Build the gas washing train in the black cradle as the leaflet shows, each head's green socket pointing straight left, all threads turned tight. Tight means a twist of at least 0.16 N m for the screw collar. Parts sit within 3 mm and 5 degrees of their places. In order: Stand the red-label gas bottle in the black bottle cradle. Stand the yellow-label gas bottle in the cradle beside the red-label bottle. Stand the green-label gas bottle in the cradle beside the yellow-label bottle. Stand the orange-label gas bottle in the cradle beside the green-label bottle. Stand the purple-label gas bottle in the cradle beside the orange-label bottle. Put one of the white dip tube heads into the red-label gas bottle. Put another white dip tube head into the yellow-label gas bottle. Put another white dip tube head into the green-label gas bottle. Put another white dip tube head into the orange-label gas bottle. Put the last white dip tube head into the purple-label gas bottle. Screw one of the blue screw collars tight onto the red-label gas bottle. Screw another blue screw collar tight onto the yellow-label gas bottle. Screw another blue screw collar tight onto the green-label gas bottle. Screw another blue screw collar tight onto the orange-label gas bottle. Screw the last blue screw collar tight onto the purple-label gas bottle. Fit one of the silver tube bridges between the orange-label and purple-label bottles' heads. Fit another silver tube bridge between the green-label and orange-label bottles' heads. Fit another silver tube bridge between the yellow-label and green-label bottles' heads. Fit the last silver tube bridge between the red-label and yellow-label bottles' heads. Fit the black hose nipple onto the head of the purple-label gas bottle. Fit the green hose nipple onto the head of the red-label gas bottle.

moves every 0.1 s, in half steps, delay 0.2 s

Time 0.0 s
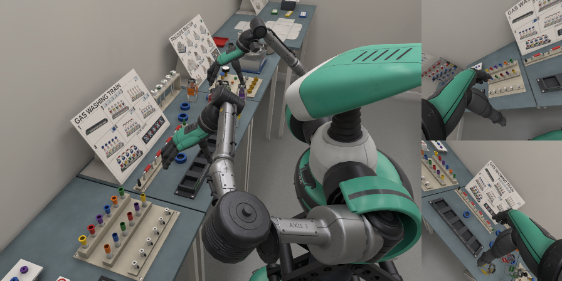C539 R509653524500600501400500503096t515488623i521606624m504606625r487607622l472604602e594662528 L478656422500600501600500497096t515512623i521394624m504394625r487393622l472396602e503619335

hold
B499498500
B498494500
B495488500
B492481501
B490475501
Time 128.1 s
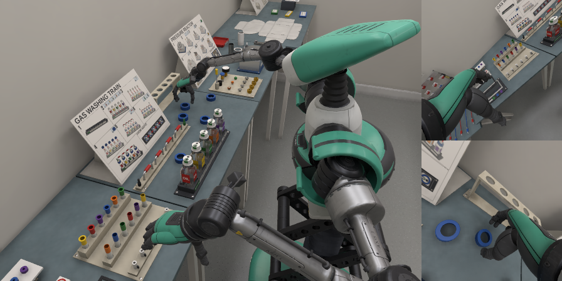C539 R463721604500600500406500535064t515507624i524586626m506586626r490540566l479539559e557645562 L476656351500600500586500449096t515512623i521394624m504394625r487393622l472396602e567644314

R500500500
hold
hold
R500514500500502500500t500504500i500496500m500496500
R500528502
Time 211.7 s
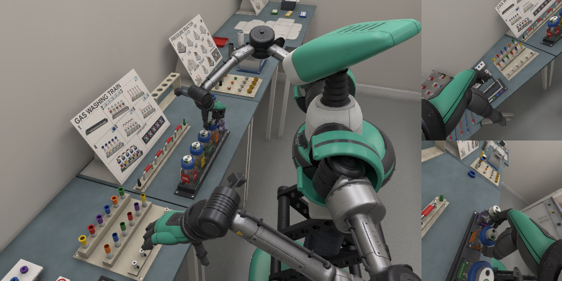C539 R495700524501600502550498586057t515510624i524582625m506582626r490541559l478540553e543627551 L476656351500600500586500449096t515512623i521394624m504394625r487393622l472396602e568644314

Rt500502500r500500504l501500502
hold
Rr500500502l500500502
Rr500500502l500500502
hold
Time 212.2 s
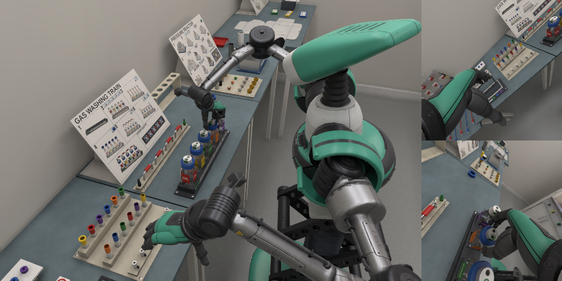C539 R495700524501600502550498586055t515512624i524582625m506582626r490541565l478540558e543627551 L476656351500600500586500449096t515512623i521394624m504394625r487393622l472396602e568644314

R500500500500472500500
R502500500500428500500l501500501e526484514
R502500500500396498500
R504498499500384498500
R502498501500382498500
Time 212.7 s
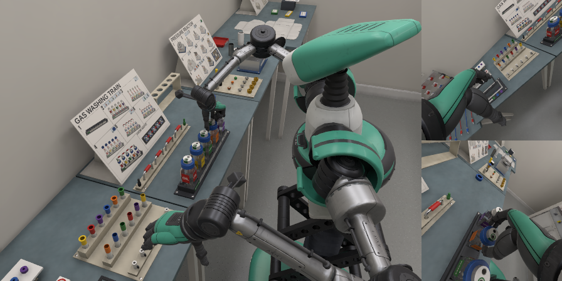C539 R495700524500600502522498598055t515512624i524582625m506582626r490541566l479540559e548625554 L476656351500600500586500449096t515512623i521394624m504394625r487393622l472396602e568644314

R502500500500382498500
R502500500500382498500e617558558
R502498501500382498500
R503498503500384498500
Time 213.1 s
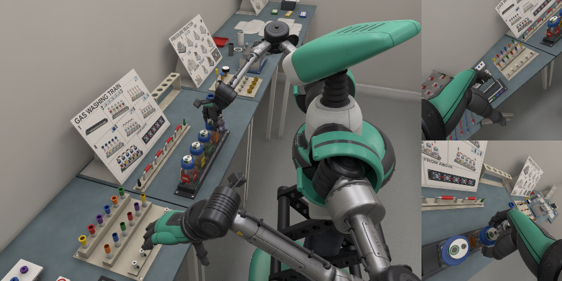C539 R495700523501600501444499583055t515512624i524582625m506582626r490541566l479540559e567630565 L476656351500600500586500449096t515512623i521394624m504394625r487393622l472396602e568644314

R501498504498386500500
R499498504498392500500
R499500506498398499500
R499500504498404499500
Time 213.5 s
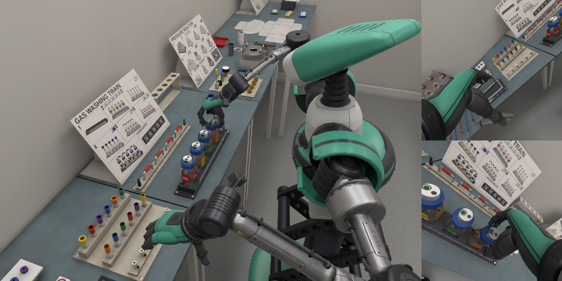C539 R496700523501600502401501517055t515512624i524582625m506582626r490541566l479540559e589641569 L476656351500600500586500449096t515512623i521394624m504394625r487393622l472396602e568644314

R497500503498406499500
R497498503498408499500
R499498502498404499500
R499498502498398499500
